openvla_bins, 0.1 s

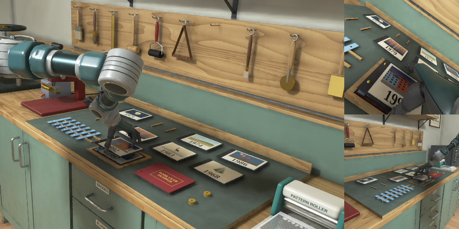R -201 116 1389, -15 90 41, 65 -23 73, 96, tips 15 -13 123, 24 125 114, 3 114 125, -15 127 113, -28 76 109. Base. Camera 612, 6 -95 -31

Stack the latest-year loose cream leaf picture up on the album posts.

127 132 130 128 128 128 255 128 128 128 128 128 128 128 128 128 128 128 128 128 128 128 128 128 128
